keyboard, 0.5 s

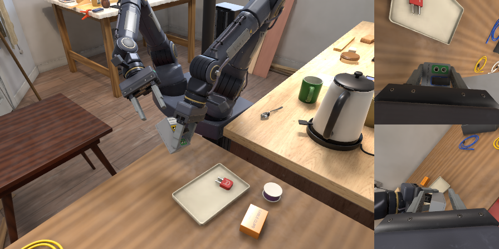R -97 429 645, 43 48 -77, -85 49 -17, 57. L -14 522 615, -30 88 -36, -47 -46 -75, 60. Camera 641, 0 60 80, 100 0 0

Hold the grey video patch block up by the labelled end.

R> d2 f3 s5 L> a4 r9 s22 i8 q16 j9 x10
